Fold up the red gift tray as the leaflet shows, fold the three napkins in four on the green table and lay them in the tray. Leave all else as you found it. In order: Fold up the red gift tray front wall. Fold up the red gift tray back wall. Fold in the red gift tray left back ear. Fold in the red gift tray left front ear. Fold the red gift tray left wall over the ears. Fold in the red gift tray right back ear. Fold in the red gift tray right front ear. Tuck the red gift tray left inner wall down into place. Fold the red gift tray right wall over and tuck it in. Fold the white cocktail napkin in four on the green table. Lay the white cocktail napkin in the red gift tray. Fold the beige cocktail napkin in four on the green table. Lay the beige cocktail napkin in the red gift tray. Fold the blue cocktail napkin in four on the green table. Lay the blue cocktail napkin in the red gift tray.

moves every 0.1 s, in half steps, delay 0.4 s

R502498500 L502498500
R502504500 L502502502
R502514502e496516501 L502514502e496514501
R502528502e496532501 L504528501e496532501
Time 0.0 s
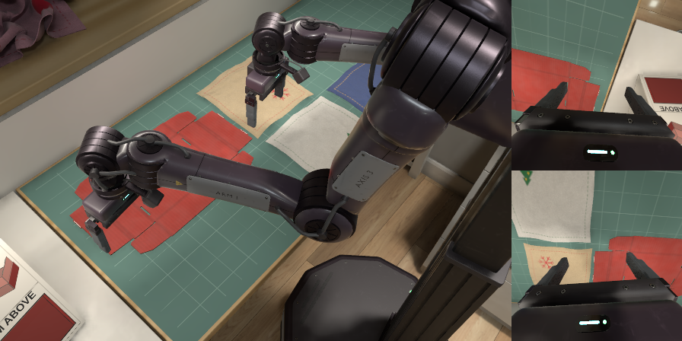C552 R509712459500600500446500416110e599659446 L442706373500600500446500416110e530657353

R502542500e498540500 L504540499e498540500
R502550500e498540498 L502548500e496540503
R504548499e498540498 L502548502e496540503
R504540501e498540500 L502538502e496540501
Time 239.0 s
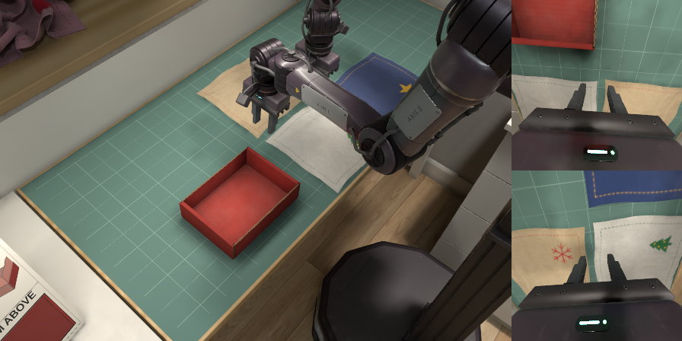C552 R542730497500600500573500432039e604619505 L510730461500600500427500568040e561659388

R522526501 L521526500
R516524500 L514526499
R512522499 L510522498
R505520498 L505518498
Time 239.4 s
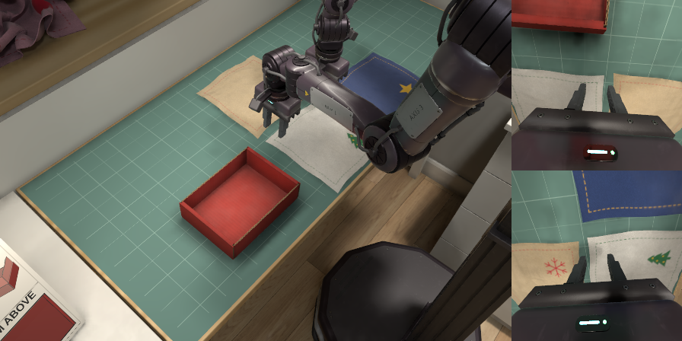C552 R550737499500600500573500432039e609623507 L517737464500600500427500568040e563659388

R504516497 L503516499
R501510498 L501510498
R500506500 L501504498
L501502498
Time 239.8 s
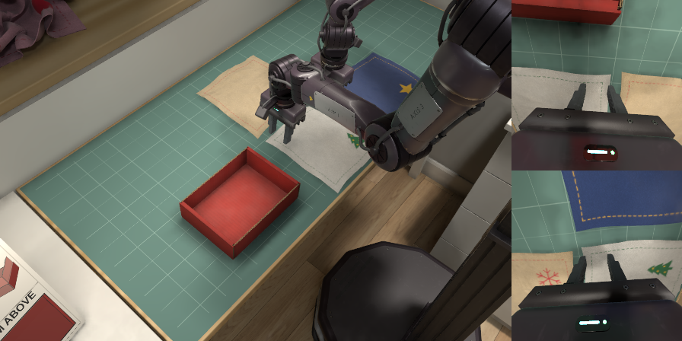C552 R553743500500600500573500432039e610626506 L520743464500600500427500568040e563659389

hold
hold
hold
hold
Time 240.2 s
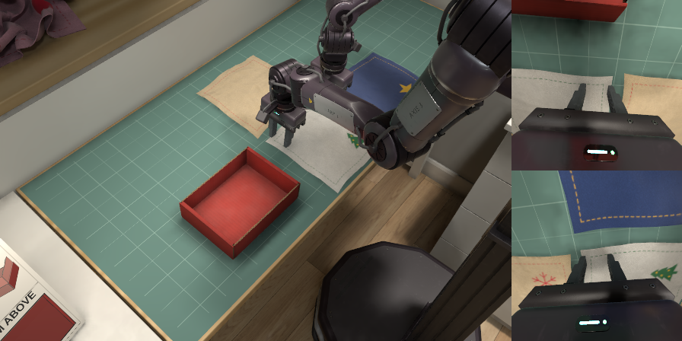C552 R553745499500600500573500432039e609627504 L520745464500600500427500568040e563658390

hold
R502496496 L500496496
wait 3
R501500498 L501502498
R501504498 L501504498
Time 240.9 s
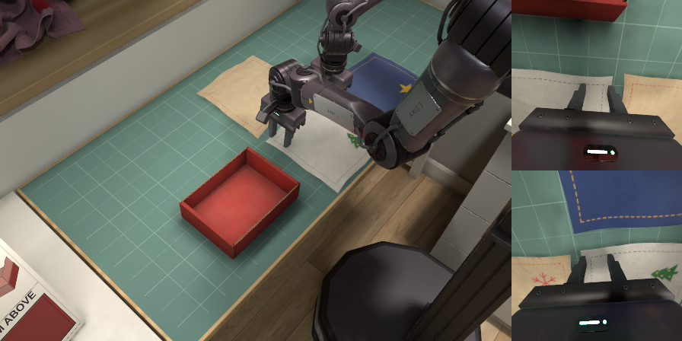C552 R553745499500600500573500432039e609627505 L520745464500600500427500568040e563658390

R502506496 L501506498
R502506496 L501506498
R501506498 L501506498
R503506499 L501508498500500500497
R503506499500500500494 L501510498500500500492
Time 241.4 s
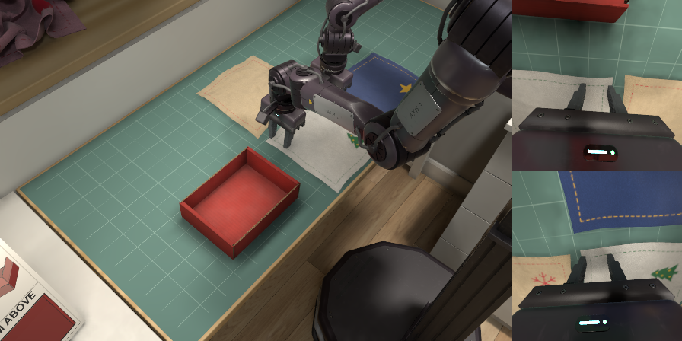C552 R553746499500600500573500432039e609627504 L520746464500600500427500568040e563658390

L501508498
hold
R503504499
hold
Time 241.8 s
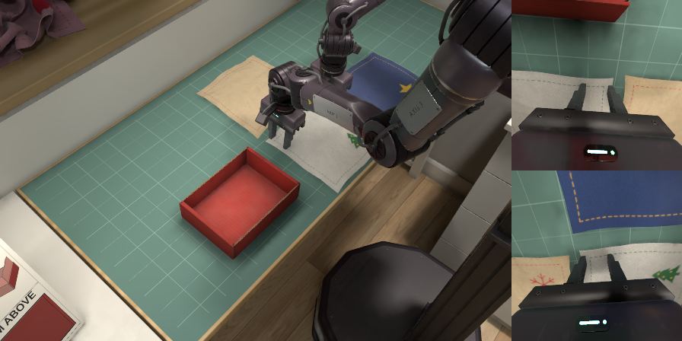C552 R553746499500600500573500432039e609628503 L520747464500600500427500568040e562658391

hold
R503504499500500500494 L502506496500500500496
hold
L502508496
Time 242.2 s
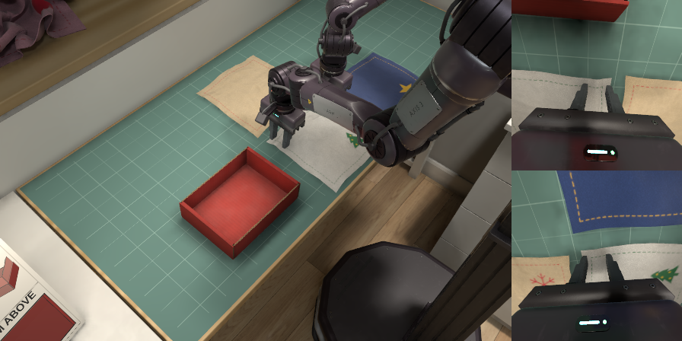C552 R553746499500600500573500432034e609628503 L520747464500600500427500568033e562658391

hold
R504504497500500500495 L502508496502500501493
hold
L502508496500500500500
R503506499
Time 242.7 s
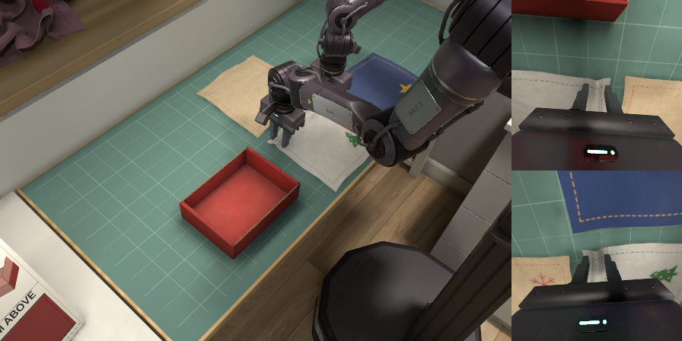C552 R553746499500600500573500432028e609628503 L520747464500600500427500568030e562658391

R503506499500500500494 L502508496500500500495
R503504499
hold
L502506496
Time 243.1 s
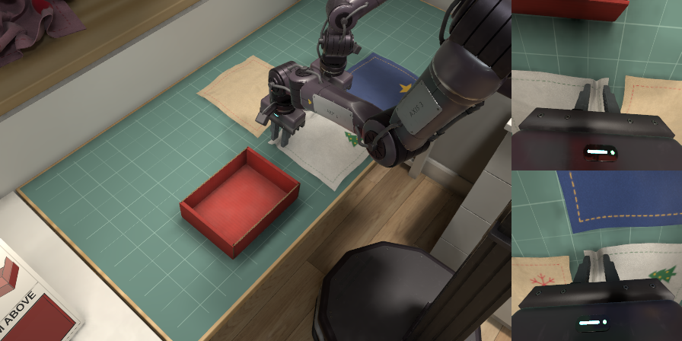C552 R553746499500600500573500432024e609628503 L520747464500600500427500568024e562658391

R503504499500500500495 L502506496500500500494
L502508496
hold
hold
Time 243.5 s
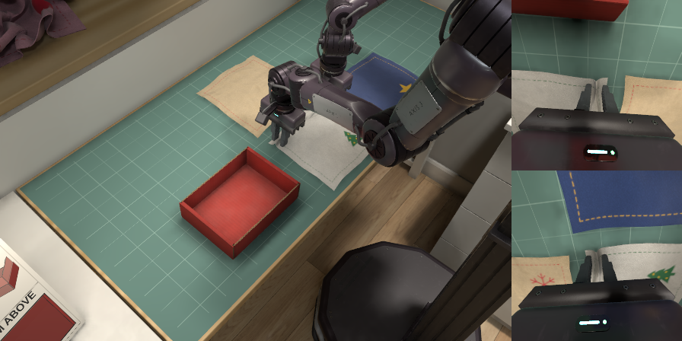C552 R553746499500600500573500432018e609628503 L520747464500600500427500568019e562658391

R504504497500500500495 L502506496500500500495
hold
R503506499 L502508496
hold
R503504499500500500497 L502508496500500500497
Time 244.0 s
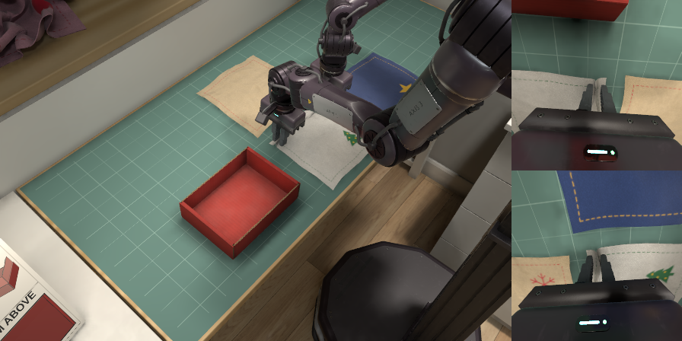C552 R553746499500600500573500432009e609628503 L520747464500600500427500568009e562658391

hold
R503504499500500500505 L500508496500500500504
R503506499 L500506496
R503506499500500500495 L500506496500500500495
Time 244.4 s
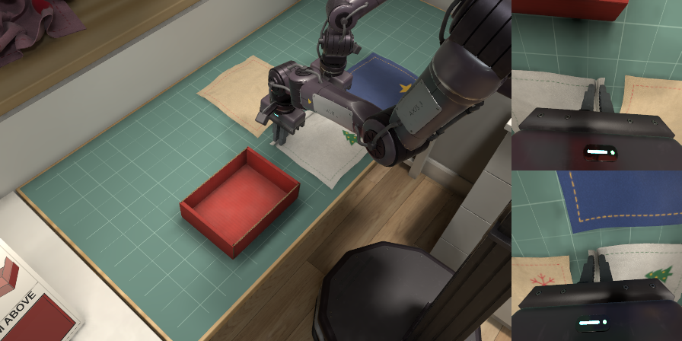C552 R553746499500600500573500432003e609628503 L520747464500600500427500568004e562658391

hold
R503504499
L502508496
hold
hold
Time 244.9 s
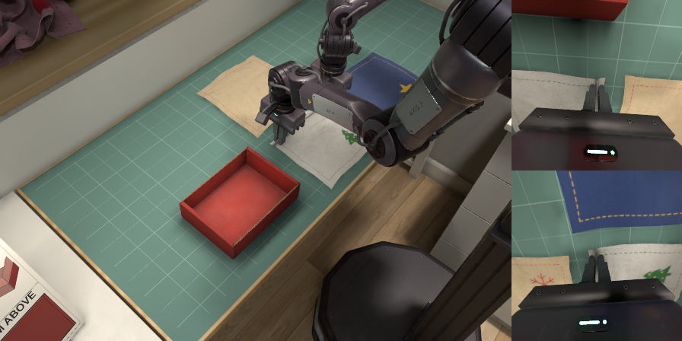C552 R553746499500600500573500432005e609628503 L520747464500600500427500568005e562658391

R503506499
hold
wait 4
R504498497 L503500495
R505490498 L504492493
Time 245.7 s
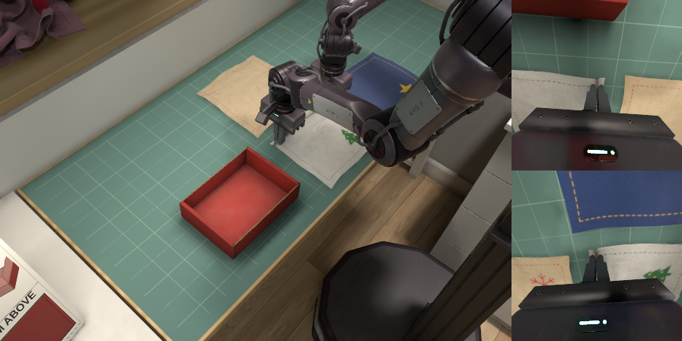C552 R553746499500600500573500432002e609628503 L520747464500600500427500568002e562658391

R506478497 L505480491
R508470493 L507470490
R511468492 L510470490
R512470491 L511472488502500501500
R513474489501500503500 L511474488504500502500
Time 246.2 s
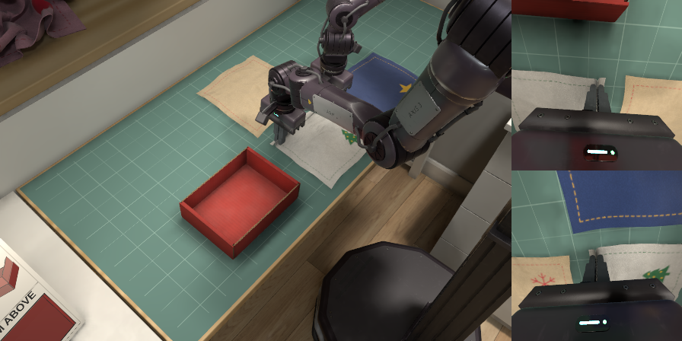C552 R553745499500600500573500432002e610627505 L520745463500600500427500568002e563659389

R513476489504500505500 L512476486504500505500
R515476485506500506500 L513478484505500507500
R517476484507500508500 L516478483505500507500
R518478483507500508500 L517478484508500506500
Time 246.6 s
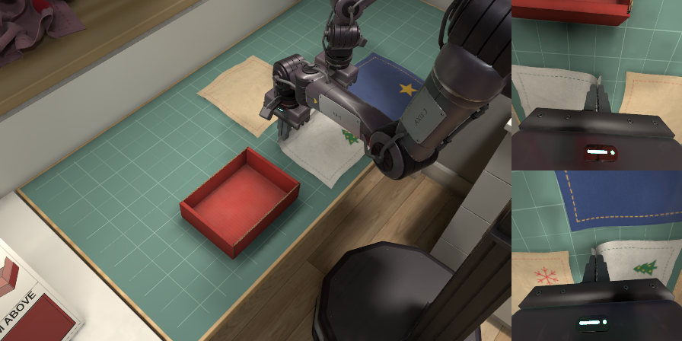C552 R555739497499600500573501432002e613624509 L522739462499600501427499568002e565660385

R518482483508500506500 L517480484507500508500
R517482484508500506500 L517482482507500508500
R516482483507500508500 L517482482507500508500
R517482482507500508500 L517482482507500508500
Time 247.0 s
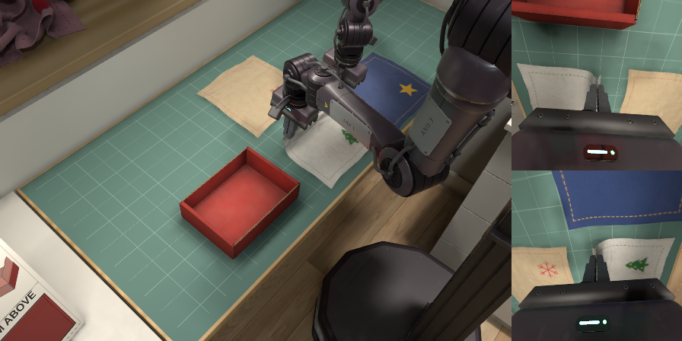C552 R559733494493600505573509432002e621621515 L526733458494600506427491568002e570661375

R520484484507500508500 L517484482507500508500
R520484484509500509500e514494508 L518484483509500509500
R518486483509500509500e512494507 L518486483509500509500
R515490485507500508500e511496506 L513490484507500508500
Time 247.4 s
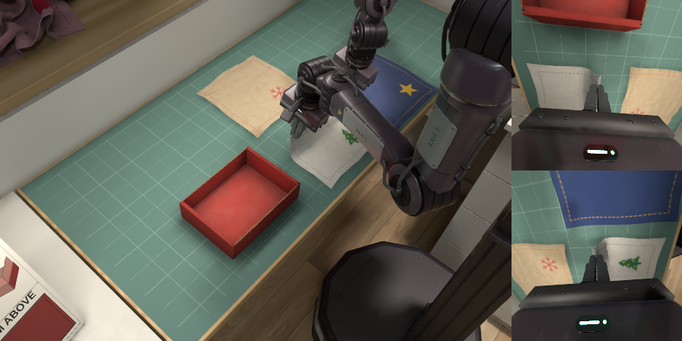C552 R562729490487599511572517433002e625620517 L530729455487599511428483567002e571662365

R513492489506500506500 L511492488505500507500
hold
hold
R501500498
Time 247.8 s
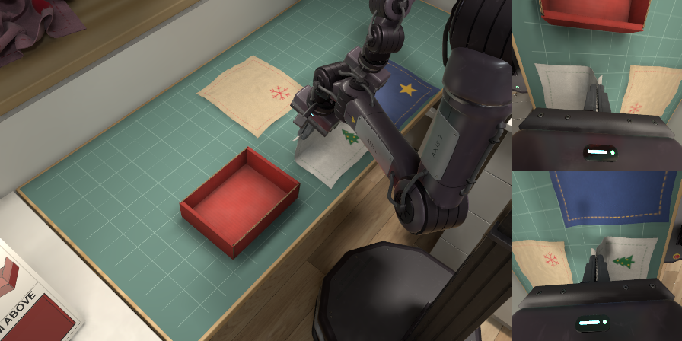C552 R566726487481597517571526434002e629619519 L533726451481597517430474566002e570660356

hold
hold
hold
R505502496503500504500 L506502494504500502500
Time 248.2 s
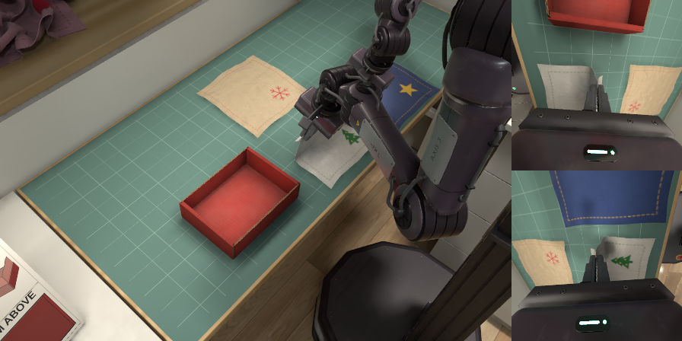C552 R567726486480596518570527434002e629619519 L534726451479596518430472566002e570660355

R508506493505500507500 L507506490506500506500
R510510490510500510500 L511510488509500512500
R514512487511500513500 L513512484511500513500
R515514485511500513500 L513514484511500513500e494492474
R515514485513500514500 L515514485511500513500
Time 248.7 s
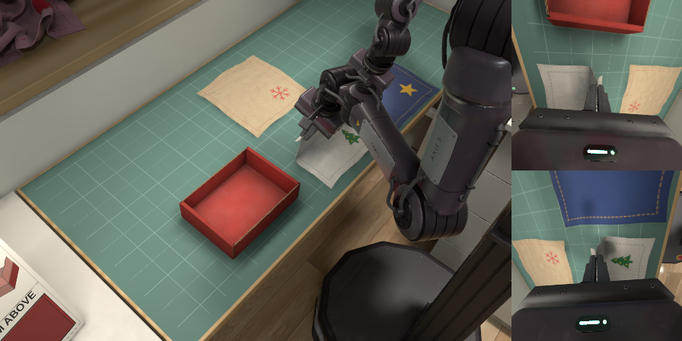C552 R567726486479596519570528434002e629619519 L534726450479596519430472566002e570660354

R517514486513500514500 L514514487511500513500
R514514487511500513500 L514516487511500513500
R513514489511500513500 L514516487511500513500
R514514487511500513500 L512516486511500513500
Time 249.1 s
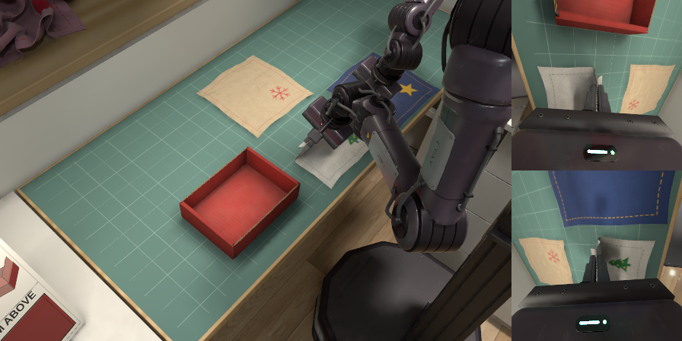C552 R570729483469591527567541438002e630621518 L537729447470591528434459562002e567658346

R514516487509500512500 L514516487511500513500
R514518487509500512500 L514516487511500513500
R513518489510500510500 L512516486509500512500
R513518489510500510500e481526472 L511518488509500512500
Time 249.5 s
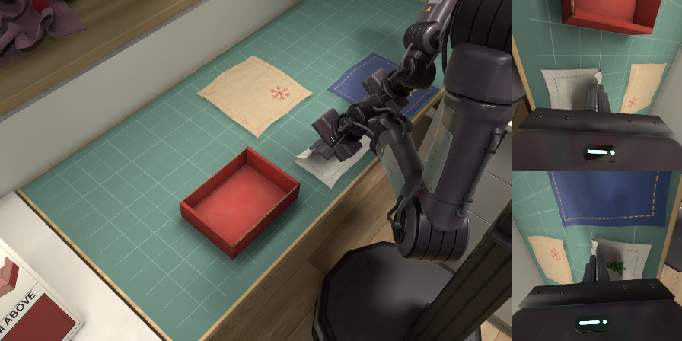C552 R573732481462586534563551441002e627622517 L540733445462586534438449559002e567656343

R512518486509500512500e518546475 L513518489509498512500
R514518487509500512500e541564470 L516518488509498512500
R516518491509500512500e540564463 L515518490510500510500
R514516491509500512500e529556459 L513518489509502509500
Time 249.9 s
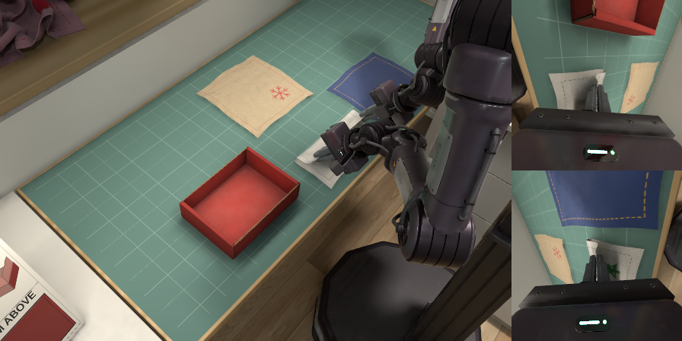C552 R575737478454578541557562446002e618626510 L543737442454578542444438554002e568656341

R509514491509500509500e520544463 L507514490507500508500
R506510494508500506510e512530473 L506510494506500506510
R505502496e510516485 L502502496503500504500
R504494497501500503524e508506498 L501494498501500503524
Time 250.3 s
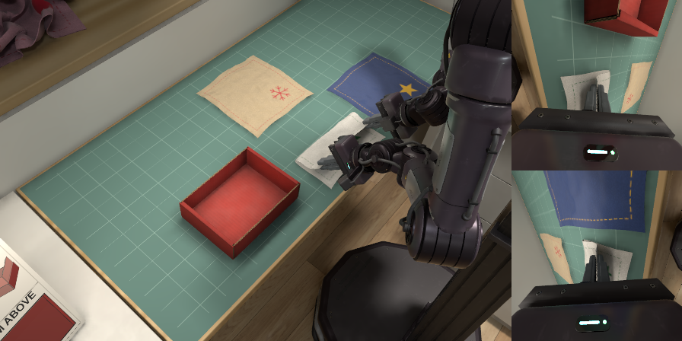C552 R578741476448572546552569450002e624636505 L545741440448571547448430549002e571656342

R502490501e508500502 L501490498500500500500
R501490498500500500518e507500504 L503490499500500500532
R501490498e510500503 L501490498
R501492498e510500503 L501492498
